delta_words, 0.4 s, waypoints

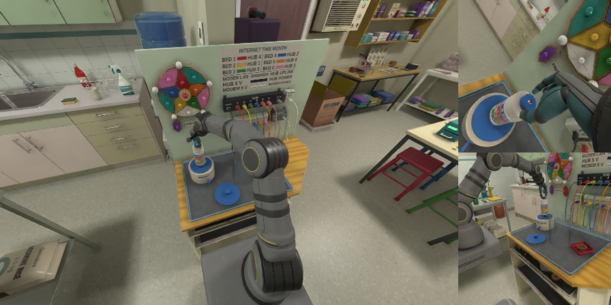R -163 506 592, 0 100 4, -57 -3 82, 27, tips 13 13 104, 13 68 105, 5 38 57. Base. Head -18 44. Camera 766, 0 69 72, 100 0 0

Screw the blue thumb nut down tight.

R right 3 down 6 near 1 tipnear 2 ccw 49 tipright 1 close 11t500506500i500492500m500499505 B500500500 E501500
